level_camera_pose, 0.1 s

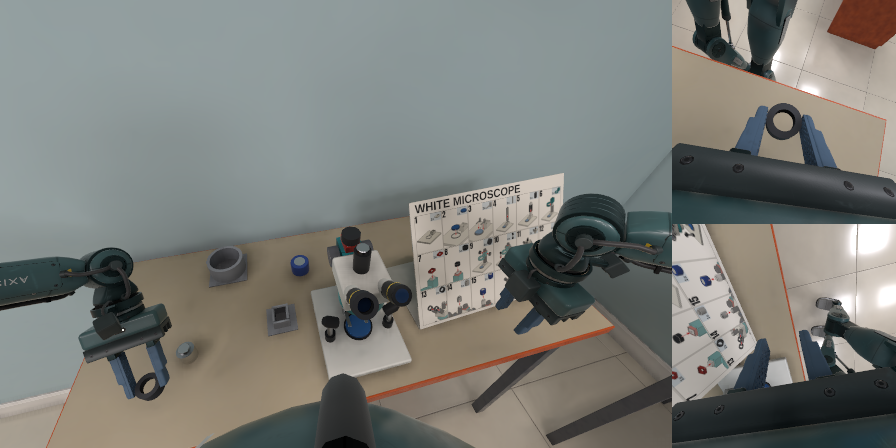R 305 431 251, -1 100 0, 24 0 -97, 37. L -323 515 172, 27 78 -56, -93 5 -37, 39. Base. Camera 615, 0 66 75, 100 0 0
R576608313499600500524500403037 L419629293527578444407505463039 B500500500

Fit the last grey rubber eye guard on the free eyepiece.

L432620294534582453412510454000
